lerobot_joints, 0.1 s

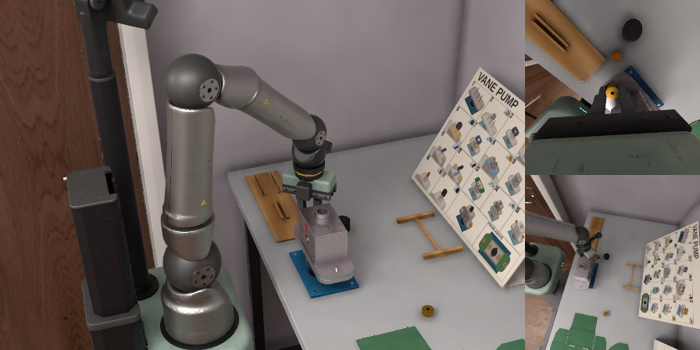R joints -12 1 15 133 0 46 156, 335 151 946, 0 0 -100, 79 -62 0, 22. Torso joints 461. Base. Camera -107 -1229 1993, 20 82 -54, 96 -27 -5
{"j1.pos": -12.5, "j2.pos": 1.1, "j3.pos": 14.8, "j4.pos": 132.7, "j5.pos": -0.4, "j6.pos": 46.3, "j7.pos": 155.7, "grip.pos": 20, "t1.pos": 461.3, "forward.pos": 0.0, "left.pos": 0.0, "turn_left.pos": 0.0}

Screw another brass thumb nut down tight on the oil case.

{"j1.pos": -12.5, "j2.pos": 1.1, "j3.pos": 14.8, "j4.pos": 132.7, "j5.pos": -0.4, "j6.pos": 46.3, "j7.pos": 155.7, "grip.pos": 34, "t1.pos": 461.3, "forward.pos": 0.1, "left.pos": 0.1, "turn_left.pos": 0.0}
